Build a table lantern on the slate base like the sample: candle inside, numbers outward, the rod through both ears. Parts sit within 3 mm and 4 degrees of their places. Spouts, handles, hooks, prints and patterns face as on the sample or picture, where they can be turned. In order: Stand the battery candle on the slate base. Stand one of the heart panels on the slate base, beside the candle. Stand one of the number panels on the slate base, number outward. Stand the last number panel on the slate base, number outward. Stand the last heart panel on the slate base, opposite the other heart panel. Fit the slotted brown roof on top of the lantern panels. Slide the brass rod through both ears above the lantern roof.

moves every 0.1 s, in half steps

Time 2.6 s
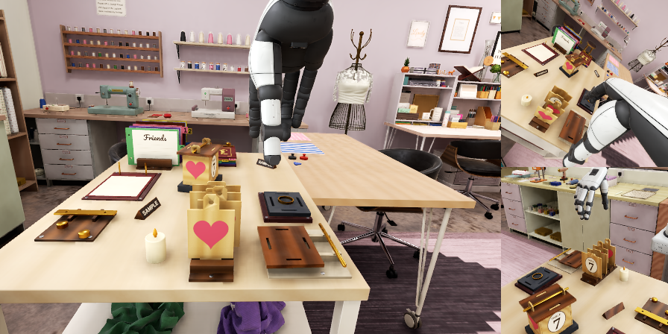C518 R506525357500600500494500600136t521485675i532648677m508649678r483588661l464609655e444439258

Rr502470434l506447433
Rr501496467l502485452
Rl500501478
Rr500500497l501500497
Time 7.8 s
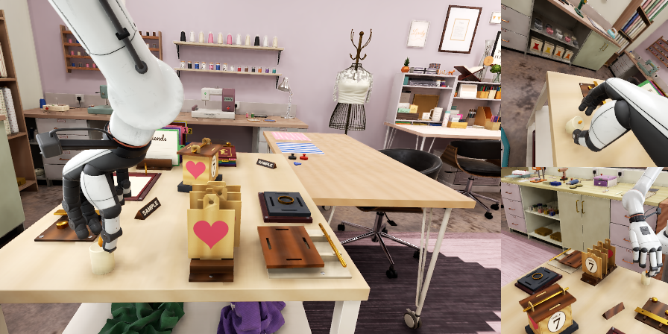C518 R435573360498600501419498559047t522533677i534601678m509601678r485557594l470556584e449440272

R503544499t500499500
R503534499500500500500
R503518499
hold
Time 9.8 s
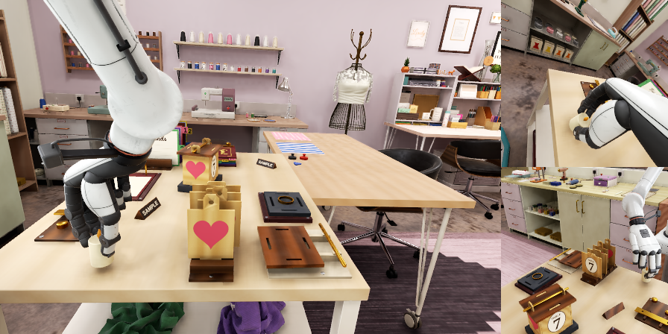C518 R435575360498600501419498559030t522539677i534590678m509591678r486557587l470557578e449440274

R503478499r500501496l500501497
hold
Rt501515496i499494498r500501496l500501497
Rl500501497
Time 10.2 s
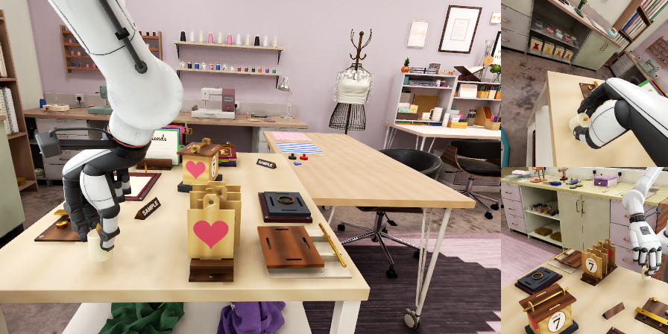C518 R435573360498600501419498559030t522539677i534590678m509591678r486558582l469558575e449440271

R504498500r499501497
R505480503500502500500r499502498l500501498
R508460511500506500500
R517444530500510500500
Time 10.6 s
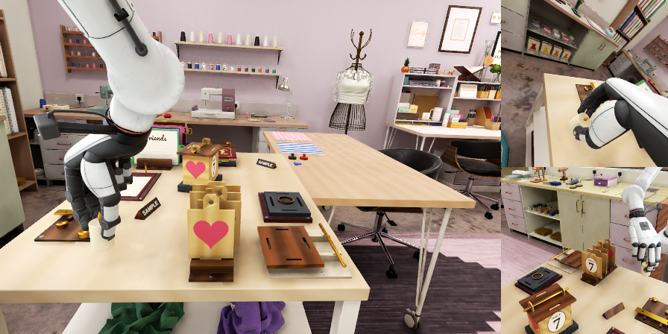C518 R436568361498600501420498561029t522540677i534590678m509591678r486560580l469559572e448440268

R528438553500512500500t500514497m500491497r500502499
R538442573500514500500
R544458585500514500500t500517496i499492498m500490496
R548470591500514500500t500519495m500490496
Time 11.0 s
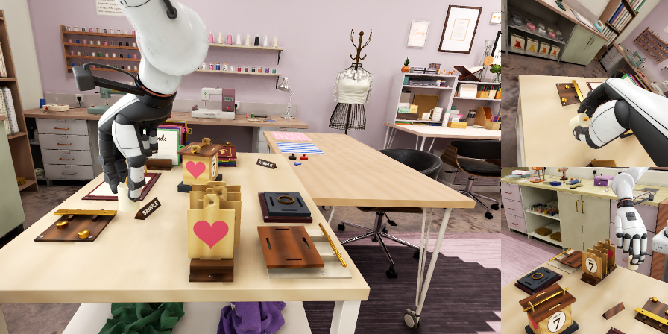C518 R444555378498600501428498569029t522539677i534590678m509590678r486561579l469559572e449440272

R552480591501514498500
R561488586501516498500
R572492581503518499500t501519495
R580498573503520499500
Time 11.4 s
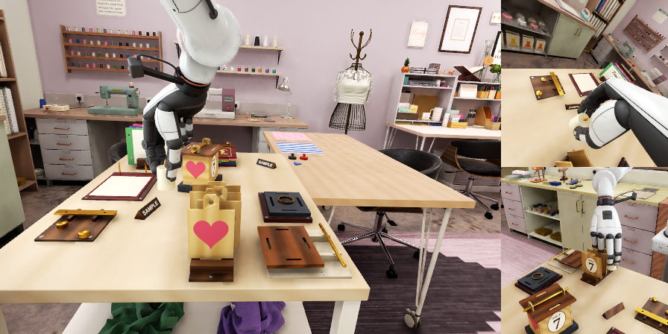C518 R456552394499600500436499576029t521539677i534590678m509590678r486561579l469559572e455444285

R586502567503522499500
R590508562504524497500
R592510557504524497500
R593512551504524497500
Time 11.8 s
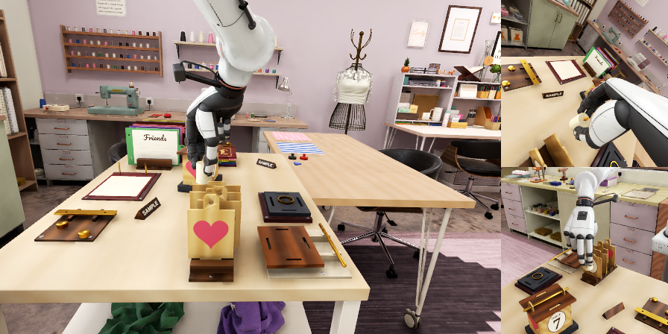C518 R477553410499600500451499587029t522540677i534590678m509590678r486561579l469559572e462449296

R599514549504524497500
R599518547504524497500
R601520543504524497500
R599520543504524497500
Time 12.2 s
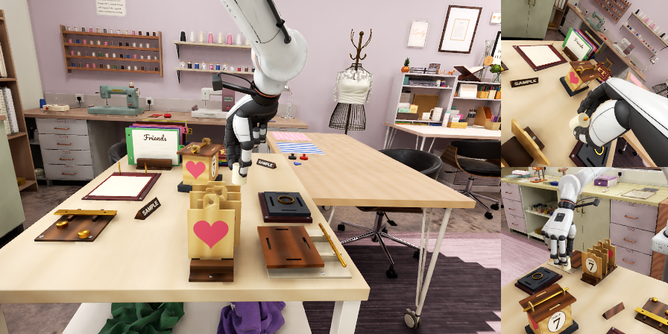C518 R495556418499600501466499594029t522540677i534590678m509590678r486561579l469559572e470456304

R599522543504526497500
R598526542504524497500
R596530541504524497500
R589536536504522497500
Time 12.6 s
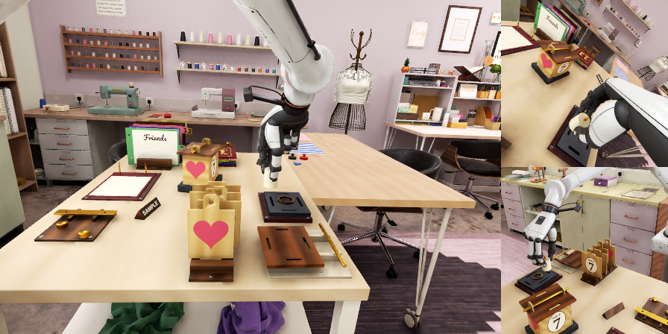C518 R519562429500600502486498599029t522540677i534590678m509590678r486561579l469559572e479466312

R576540531504518497500
R551538522502512496500
R530534512502508496500
R514522504
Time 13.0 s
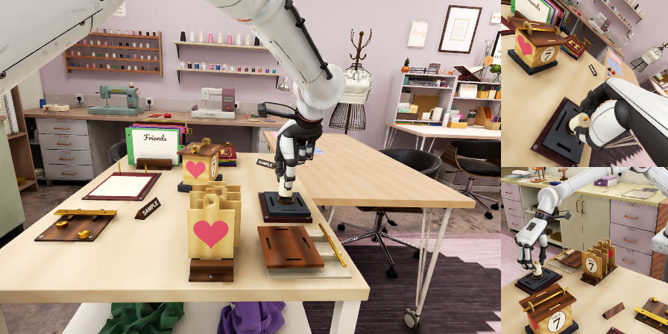C518 R528569433501600502493498600029t522540677i534590678m509590678r486561579l469559572e484474317

hold
hold
Rm499489495
hold
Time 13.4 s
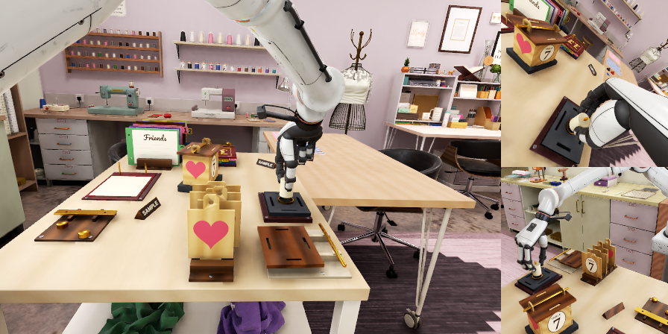C518 R528570433502600502494498600029t522539677i534590678m509590678r486561579l469559572e484474317

R504510500
R504516500
R504518500
R502514501
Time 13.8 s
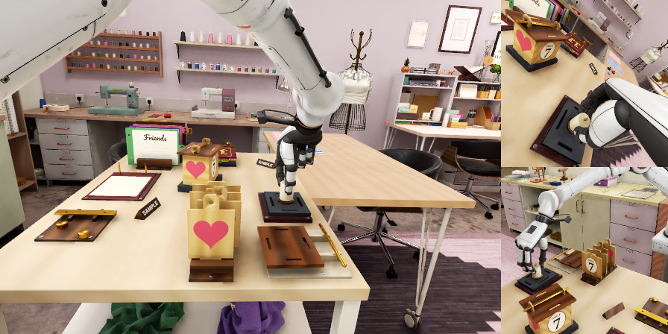C518 R528573433502600502494498600029t522539677i534590678m508590678r486561579l469559572e485475318

R503512499
R503512499
hold
hold
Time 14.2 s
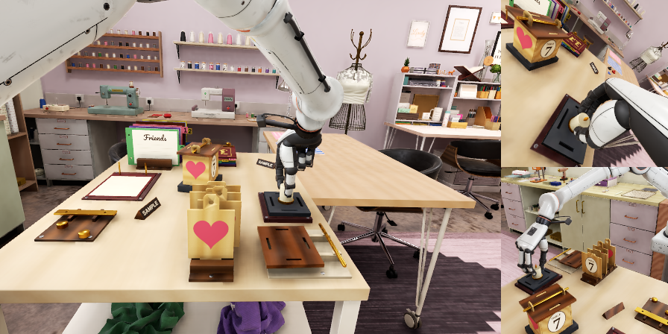C518 R528574433502600502494498600029t522539677i534590678m508590678r486561579l469559572e485475318

hold
R503504499t500509498i499496499m500495498
Rt500501500i500499500m500499500
Rt500499500i500501500m500501500
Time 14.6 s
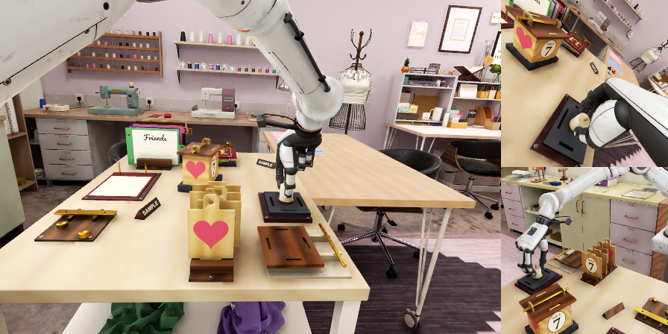C518 R528574433502600503494498600031t521538677i534590678m508591678r486561579l469559572e485475318

Rt500499500i500502500m500501500
Rt500498500i500502500m500502500
Rt500498500i500503500m500502500
Rt500492500i500509500m500510500r500497504l501498505
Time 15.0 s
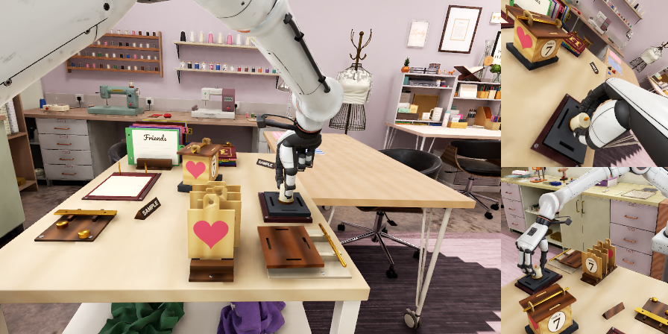C518 R528575433502600502494498600037t521536677i534594678m508594678r486561580l469559572e485475318

Rt500491500i500512500m500512500r500496505
Rr500498508l501497508
Rr500499505l500499505
Rl500500504
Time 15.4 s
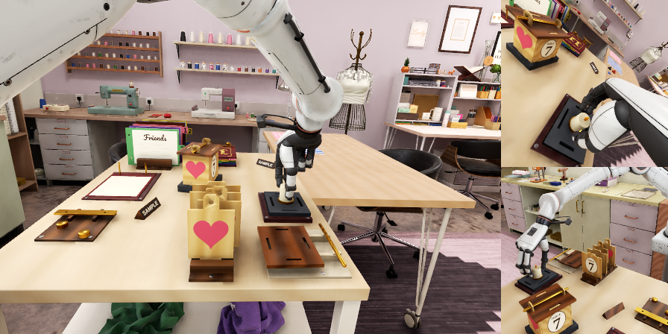C518 R528575433502600502494498600056t521528677i534604678m509605678r486558588l469556580e485475318

R504500500t500506500i500498500m500497500r500499506l501499505
R504482500t500511500i500492500m500491500l501499504
R503462499t500513500i500488500m500488500
R500440496t500512500i500488500m500487500
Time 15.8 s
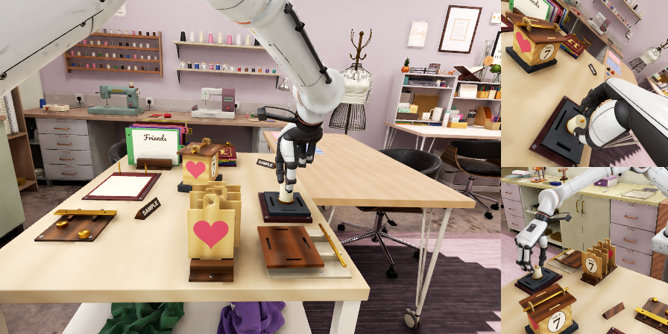C518 R528569433502600503494497600034t521540677i534595678m509594678r486557594l470555585e485474317

R494434488t500511500i500487500m500487500
R481434465499500502500t500502499i500498499m500498499
R466442440t501508498i499495499m500496498r500501498l500501497
R455452423497500501500t500503500i500497500m500497500r500501500l501500500
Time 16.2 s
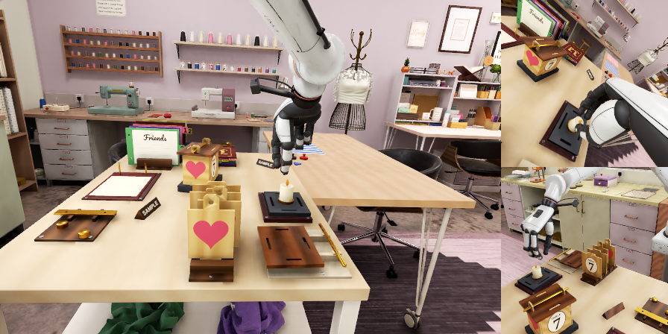C518 R523555424502600503494497600016t522549676i533586677m509586677r486557592l469556583e479463309

R445464414t500504499i500497500m500497500r500500499l501500500
R443474411495500502500t501509497i499495498m500495498r500500497l500500497
R439478409t500499500i499500500m501500500r500500501l500500501
R441480410494498504500t500504500i500498500m500498500r500500499l500500499
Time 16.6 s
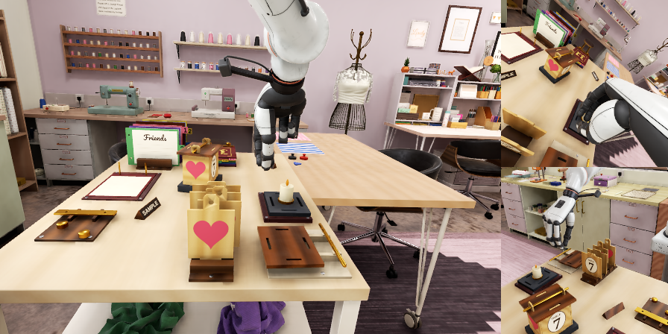C518 R509549405502600502495498600009t522553675i533583677m509583677r486557592l470556583e468449293

R441482410t500508498i500495499m500496499r500501497l501501497
R441484410t501514496i499493498m499493497r500500496
R439486409494500504500t499493502i500503501m500503501r500500503l500500503
R443490411i501505502r499500503l500499502
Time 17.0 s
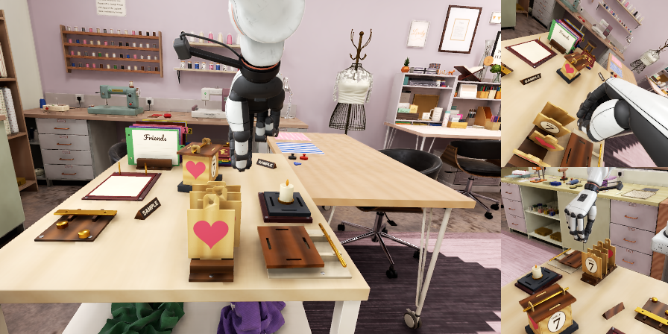C518 R495544385501600500495500600003t522556675i533581677m508581676r486557591l470556582e456441275

R448496418r499500503l500500503
R462506440r500500502l500500502
R480514464
R492514483
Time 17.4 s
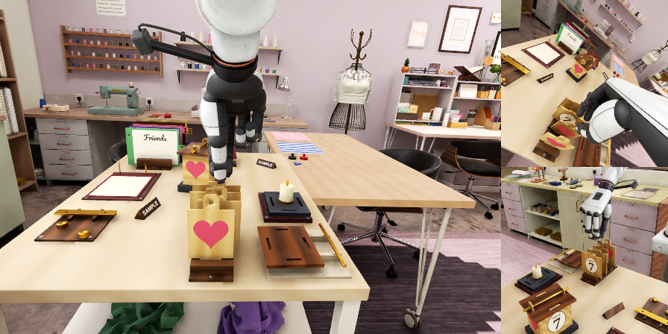C518 R488545374500600500494500600012t521550676i534583678m509584677r486557594l469556585e448439263

R500508496496500503500
R503504499
hold
hold
hold
